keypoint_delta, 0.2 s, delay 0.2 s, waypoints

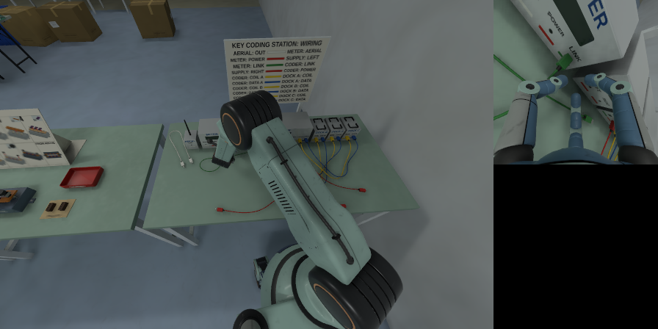R -103 703 592, -2 63 78, 87 -37 32, 30, tips 0 -23 147, 21 12 147, -20 12 147. Base. Head -11 56. Camera 767, 0 83 55, 100 0 0

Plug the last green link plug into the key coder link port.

R526529501513507496507511491t500500500i499499500m500500500 B500500500
